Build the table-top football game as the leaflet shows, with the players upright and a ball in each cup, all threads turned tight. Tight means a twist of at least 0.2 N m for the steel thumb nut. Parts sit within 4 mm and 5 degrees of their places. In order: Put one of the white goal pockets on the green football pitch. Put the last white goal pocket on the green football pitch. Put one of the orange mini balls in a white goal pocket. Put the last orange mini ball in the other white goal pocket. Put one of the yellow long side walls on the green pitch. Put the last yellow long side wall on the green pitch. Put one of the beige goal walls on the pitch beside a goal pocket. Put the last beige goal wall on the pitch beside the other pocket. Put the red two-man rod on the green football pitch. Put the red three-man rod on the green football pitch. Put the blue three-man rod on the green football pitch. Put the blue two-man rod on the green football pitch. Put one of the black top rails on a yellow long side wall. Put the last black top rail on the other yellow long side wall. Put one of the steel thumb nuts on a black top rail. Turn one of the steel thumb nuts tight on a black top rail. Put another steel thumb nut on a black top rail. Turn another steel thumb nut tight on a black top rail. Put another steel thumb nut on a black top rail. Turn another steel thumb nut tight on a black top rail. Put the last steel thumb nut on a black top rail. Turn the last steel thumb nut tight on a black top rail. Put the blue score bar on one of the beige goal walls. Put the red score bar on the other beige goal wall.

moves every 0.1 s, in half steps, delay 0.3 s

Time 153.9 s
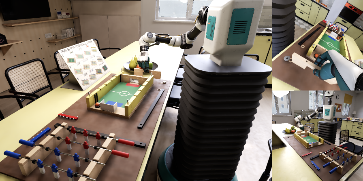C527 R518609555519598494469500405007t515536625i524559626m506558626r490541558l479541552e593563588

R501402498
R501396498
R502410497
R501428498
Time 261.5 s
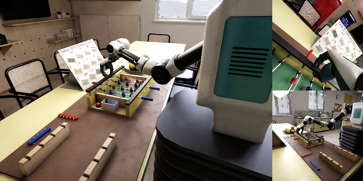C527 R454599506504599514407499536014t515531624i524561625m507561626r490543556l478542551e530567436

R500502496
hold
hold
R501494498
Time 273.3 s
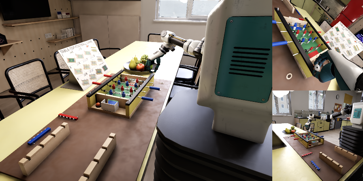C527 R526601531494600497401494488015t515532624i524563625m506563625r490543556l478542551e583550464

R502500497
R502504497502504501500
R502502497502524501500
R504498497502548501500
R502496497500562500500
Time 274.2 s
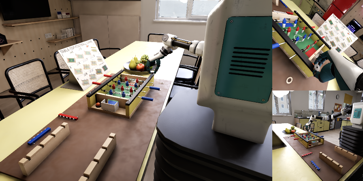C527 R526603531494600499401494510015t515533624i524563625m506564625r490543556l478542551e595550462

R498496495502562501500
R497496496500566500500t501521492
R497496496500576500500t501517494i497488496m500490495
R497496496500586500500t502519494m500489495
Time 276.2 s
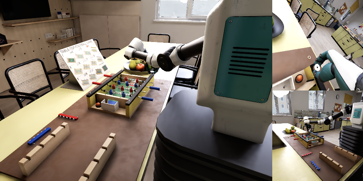C527 R524603531506600503596493529017t514532624i524564626m506565625r490543556l478542551e537556451

R502496497i500502500m501503500r500498506l501498505
Rm501500500r500499504
R504496497500486500500t500496500i500502500m500501500
R505496498500464500500m500502500r500500502l500500502
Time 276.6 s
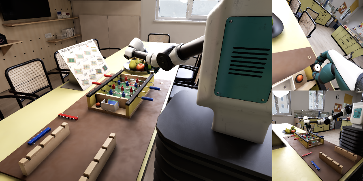C527 R524603531506600503596494529029t514526624i523570625m505570625r490541557l478540552e536556451

R508496498500448500500
R508494498500438500500t501496500i500504500m500504500r500500502l500500502
R506494501500422500500r500500502
R505494503500406500500t500494500i500506500m500506500r500500502l501500502
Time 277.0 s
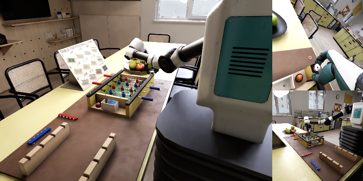C527 R524603531505600503592494539035t514522624i524572625m506572625r490540562l479539556e540561450

R504494505499398502500i500504500r500500502
R501494507499394502500t500494500i500505500m500505500
R496494507500394500500i500504500m500504500
R492494507500400500500
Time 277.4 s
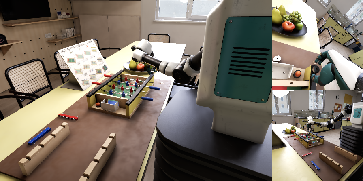C527 R526603532504600505566494575042t515519624i524576625m506576625r490540564l478539558e559572447

R493494508499436502500
R494492510499474502500
R485494515
R476496519
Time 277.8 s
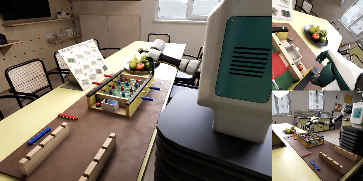C527 R525603534500600506491494599054t515512624i524582625m506582625r490540566l479539560e585570451

R475496520
R480496523t502506501
R493496526t501509501
R503498527t499510501
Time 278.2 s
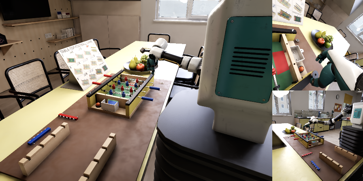C527 R522602536499600505479495598061t513506624i524582625m506583625r490540566l479539560e584568452

R517498523t497510500
R525496516
R530496508t494503499
R531496497t493499499
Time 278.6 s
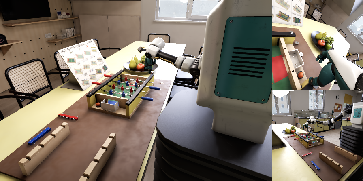C527 R520602541499600505479495598058t519509625i524582625m506583625r490540566l479539560e577568453

R525498484t495497500
R519496478t497495500
R507496472t500495500
R498496471t502494500
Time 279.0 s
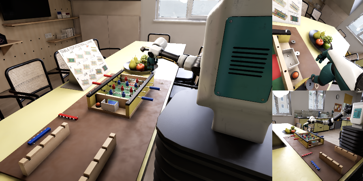C527 R524602544499600505479495598049t516518624i524582625m506583625r490540566l479539560e581566454

R487496474t503494500
R481494480t505495501
R482496488t506497501
R490496494t508500501
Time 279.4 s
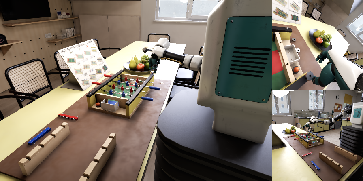C527 R527602539499600505479495598053t510514624i524582625m506583625r490540566l479539560e588566453

Rt507503500
Rt504504500
Rt503505500
R495494502t502506500
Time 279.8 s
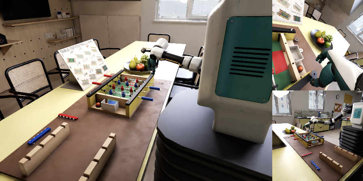C527 R524602536499600505479495598061t513507624i524582625m506583625r490540566l479539560e586567452

R483496502t501507500
R476496507t501508500
R476496514t501510500
R486496522t500511500
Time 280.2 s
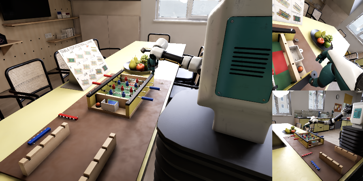C527 R524602537499600505479495598061t517506624i524582625m506583625r490540566l479539560e586567452

R497496526t498511500
R510496524t497509500
R519496520t496504500
R525496509t496500500
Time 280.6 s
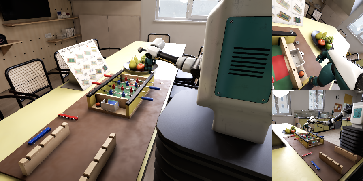C527 R520602539499600505479495598057t519510624i524582625m506583625r490540566l479539560e578569452

R527494501t497497500
R525496491t499494500
R521496482t499492500
R513496473t500493500
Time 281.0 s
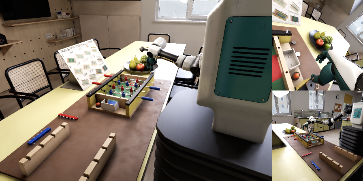C527 R523602544499600505479495598049t516518624i524582625m506583625r490540566l479539560e578567454

R502498467t500491500
R491498470t502490500
R482496474t504491500
R475496484
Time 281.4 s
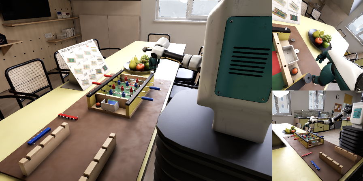C527 R527602541499600505479495598051t513516624i524582625m506583625r490540566l479539560e586565454

R469496494t506498500
R474496506t504502500
R478496515t504505501
R488498521t501506501
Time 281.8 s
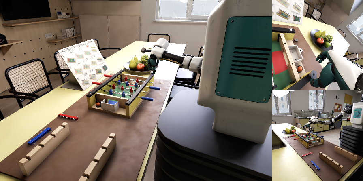C527 R524602537499600505479495598062t514505624i524582625m506583625r490540566l479539560e587567453

R496496523t500508501
R508496523t498509500
R518496517t496507500
R526496510t494506499
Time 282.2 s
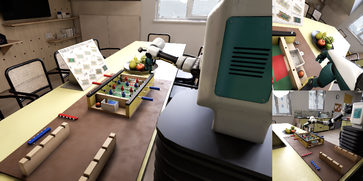C527 R520602540499600505479495598061t520506625i524582625m506583625r490540566l479539560e578568452

R531496501t492503499
R530496491t492499499
R525498480t493496500
R513498473t496494500
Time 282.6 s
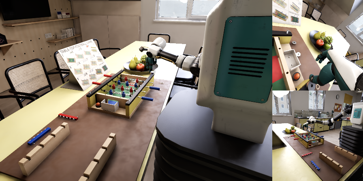C527 R522602544499600505480495598052t521515624i524582625m506583625r490540566l479539560e578567454

R503496470t500495501
R492496473t502495501
R483496477t504496501
R475496484t505496500
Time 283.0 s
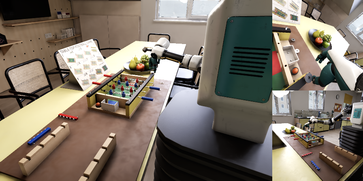C527 R527602541499600505479495598052t511515624i524582625m506583625r490540566l479539560e586566454

R470496492t507498500
R472496505t509501500
R475496516t509505501
R485496524t506508501
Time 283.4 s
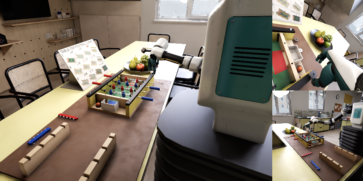C527 R524602537499600505479495598060t509507624i524582625m506583625r490540566l479539560e587567453

R494496527t503510501
R508496523t499508500
R518496517t497506500
R525496509t496503499
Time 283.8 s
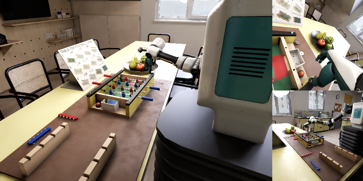C527 R520602540499600505479495598059t520508625i524582625m506583625r490540566l479539560e578569452

R530496500t494500500
R528496490t493498500
R522496480t494495500
R513498473t496493500
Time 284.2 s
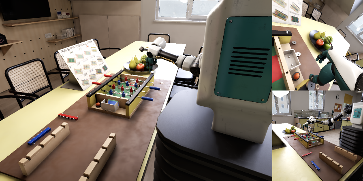C527 R523602544499600505479495598050t520517624i524582625m506583625r490540566l479539560e578567454

R503498470t497491500
R493498467t500490500
R484496466t502491500
R482496471t504493500
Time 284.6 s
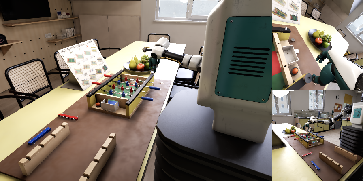C527 R527602541499600505479495598050t512518624i524582625m506583625r490540566l479539560e586565454

Rt504497500
Rt503501500
Rt501504500
R501494498
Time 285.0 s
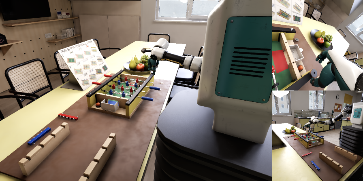C527 R525602535499600505479495598060t513507624i524582625m506583625r490540566l479539560e588567452

R497494496
R483496497
R468496500
R464496512
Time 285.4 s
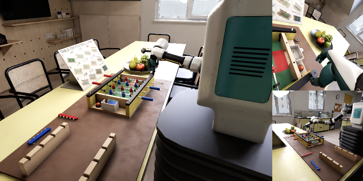C527 R524602535499600505479495598057t515510624i524582625m506583625r490540566l479539560e588567452

R471496527
R486496538
R504496539
R522496535
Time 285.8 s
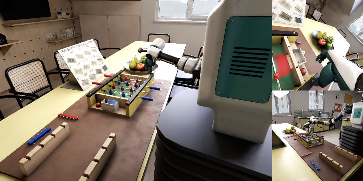C527 R519602537499600505479495598057t515511624i524582625m506583625r490540566l479539560e580569451

R534496526
R542494507
R539496487
R528494474
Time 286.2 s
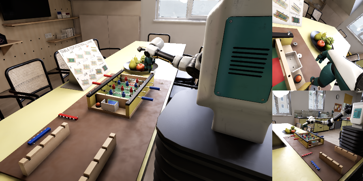C527 R520602545499600505479495598056t515511624i524582625m506583625r490540566l479539560e573567454

R514496467
R502496464
R493498467
R486496472t503496501
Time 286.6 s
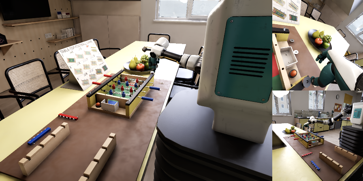C527 R527602543499600505479495598054t514513624i524582625m506583625r490540566l479539560e583565454

R479496479t505496501
R472496489t507497501
R469496499t508500501
R471496511t508503501
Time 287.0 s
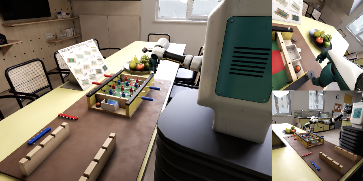C527 R526602538499600505479495598056t510511624i524582625m506583625r490540566l479539560e588566453

R478496520t507507500
R491496525t504509500
R502496526t500509500
R512496520t498506500
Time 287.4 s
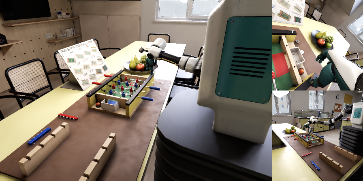C527 R521602538499600505479495598063t517504625i524582625m506583625r490540566l479539560e582568452

R520496513t496504500
R528496504t495502500
R530496496t494499500
R524496486t495497500
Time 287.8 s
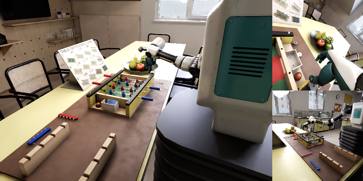C527 R521602543499600505479495598053t521514625i524582625m506583625r490540566l479539560e577567453

R517496477t495494500
R508498470t497494500
R497498469t500493500
R486496472t502491500
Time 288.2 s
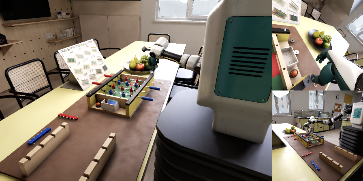C527 R526602543499600505480495598050t515517624i524582625m506583625r490540566l479539560e583566454

R478496478t504492500
R472496489t506494500
R469496499t507498500
R474496511t507502500
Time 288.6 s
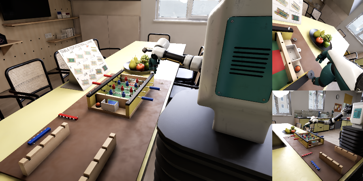C527 R527602538499600505479495598054t510513624i524582625m506583625r490540566l479539560e588566453

R479496518t507505501
R488494525t504508500
R501494528t501509500
R512496523t498509500
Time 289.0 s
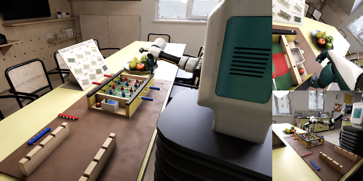C527 R521602538499600505479495598064t516503624i524582625m506583625r490540566l479539560e582568452

R522496514t496506500
R528494507t493504500
R531496497t491501500
R527496485t492498500
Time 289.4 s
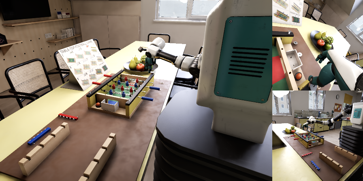C527 R521602543499600505479495598055t522512624i524582625m506583625r490540566l479539560e577567453

R517496477t495496500
R507496472t497494501
R497496469t499495501
R488496468t501494501
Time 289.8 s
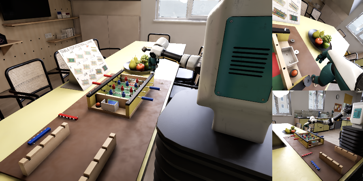C527 R527602542499600505480495598051t513516624i524582625m506583625r490540566l479539560e583566454

R482496470t504496500
R487496479t505498500
Rt505500500
Rt502502500
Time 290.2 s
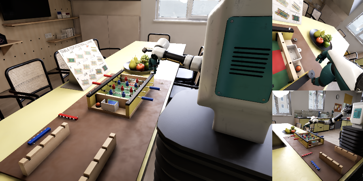C527 R526602537499600505479495598057t510510625i524582625m506583625r490540566l479539560e588566453

hold
hold
hold
R483496497
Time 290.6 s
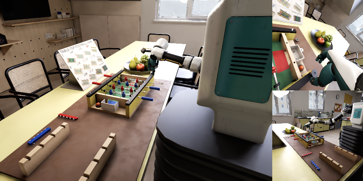C527 R524602535499600505479495598057t515510625i524582625m506583625r490540566l479539560e588567452

R468496500t500502500
R463496514
R471496527t500501500
R490496535
R508496534
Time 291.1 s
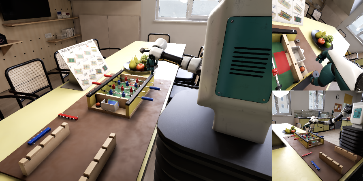C527 R522602535499600505479495598057t515510625i524582625m506583625r490540566l479539560e583569452

R525496525
R533496511
R535496499
R532496492
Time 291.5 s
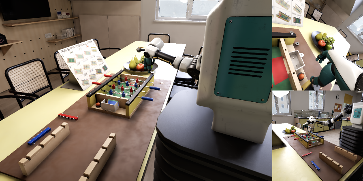C527 R518602542499600505479495598056t515511625i524582625m506583625r490540566l479539560e574568453

R528496483t495496499
R521498475t495493499
R510498469t496491500
R498496467t498490500
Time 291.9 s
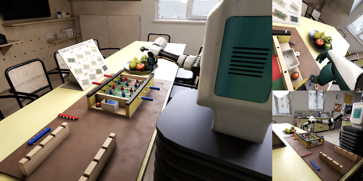C527 R524602544499600505480495598051t518516625i524582625m506583625r490540566l479539560e581566454

R487498465t501490500
R483498465t503492500
R486498476t504496501
Rt503501501
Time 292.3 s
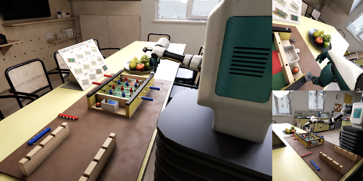C527 R527602539499600505479495598054t511513624i524582625m506583625r490540566l479539560e588565454

Rt502505500
hold
Rt500504500
R499494493500488500500i500499500m500499500
